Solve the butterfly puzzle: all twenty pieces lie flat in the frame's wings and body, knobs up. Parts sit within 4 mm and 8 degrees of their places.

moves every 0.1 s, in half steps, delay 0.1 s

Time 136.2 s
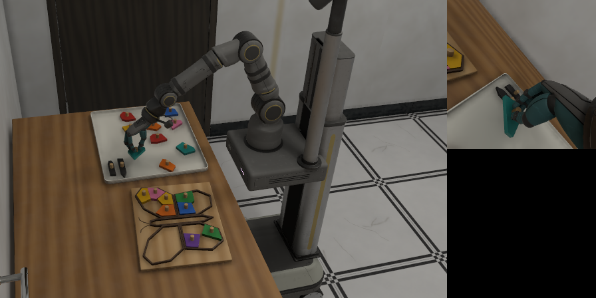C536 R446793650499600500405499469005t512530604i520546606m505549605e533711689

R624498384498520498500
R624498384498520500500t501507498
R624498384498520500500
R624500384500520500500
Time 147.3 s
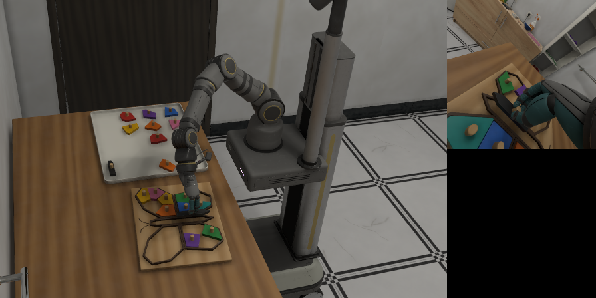C536 R495799584500600496520496402005t513530604i520547605m505547605e512728680

R500528502
R498522502
R498516500
R498510502
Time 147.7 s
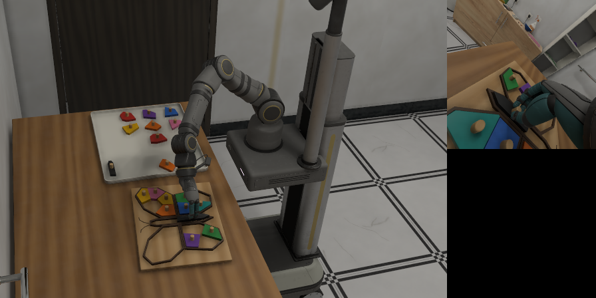C536 R495803584500600495521495402005t513530604i520547605m505547605e510729680

hold
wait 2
R500498502t499503499i500499500m500498499
Rt500499500i500499500m500499500
R500496502i500501500m500501500
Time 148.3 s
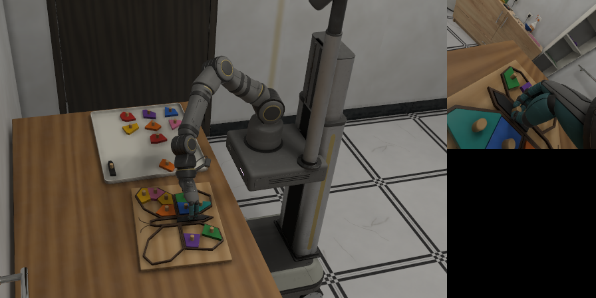C536 R494804584500600495521495402005t513530604i520548605m505547605e510730680

R500496500t500498500i500502500m500502500
Rt500498500i500503500m500503500
R500496500t500497500i500503500m500503500
R500486502t500493500i500508500m500509500
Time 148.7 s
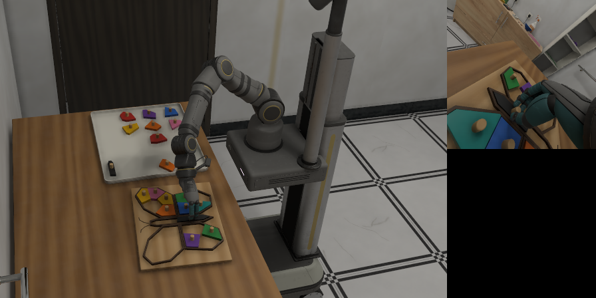C536 R495804584500600495521495402010t513527604i520550605m505550605e510729680

R500472502
R498452508i500506500e506486516
R494442516e508482524
R485448540500498500500e507480540
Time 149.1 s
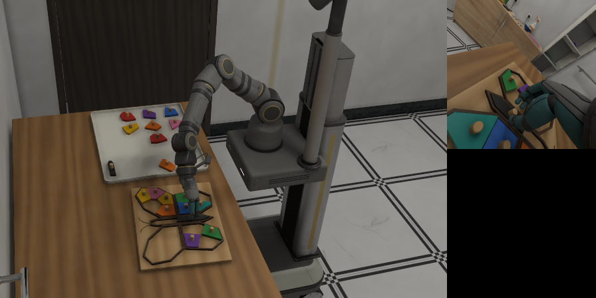C536 R495800584500600495521495402024t513521604i520557605m505558605e511728681

R477464566500496500500
R463482602502492500500
R454492631504490500500
R446498653504490500500
